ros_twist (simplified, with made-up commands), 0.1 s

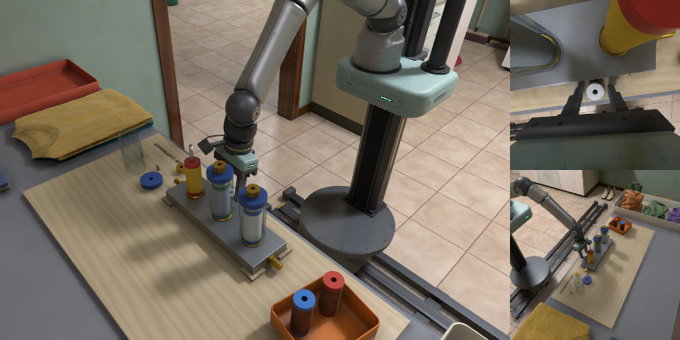R 702 48 26, 17 -1 -98, -7 -100 0, 47. Base. Camera 1173 619 688, -54 -56 -63, -73 69 1

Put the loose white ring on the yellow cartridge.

twist: {linear: {x: 0.000, y: 0.000, z: 0.000}, angular: {x: 0.00, y: 0.00, z: -0.04}}
gripper: {position: 0.047}
cmd_vel: {linear: {x: 0.000, y: 0.000}, angular: {z: 0.00}}
